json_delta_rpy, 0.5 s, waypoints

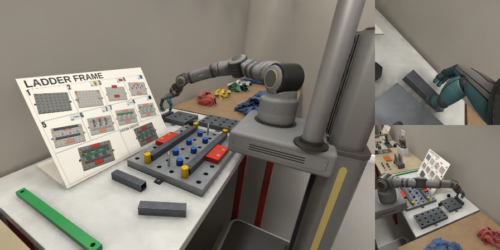R 672 -141 21, -1 0 -100, 100 -1 -1, 34, tips 13 16 105, 20 62 105, 6 62 105. Base. Camera -9 792 388, 46 -81 -37, -86 -51 3

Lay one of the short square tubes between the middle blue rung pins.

{"arm": {"position": {"x": 1.1, "y": -0.4, "z": -26.9}, "rotation": {"roll": -0.2, "pitch": -0.8, "yaw": 0.1}, "thumb": {"thumb_x": 0.2, "thumb_y": 0.0, "thumb_z": 0.0}, "index": {"index_x": 0.2, "index_y": -0.8, "index_z": -0.4}, "middle": {"middle_x": 0.0, "middle_y": 0.1, "middle_z": 0.0}}, "base": {"forward": 0.1, "left": -0.2, "turn_left": 0.0}}
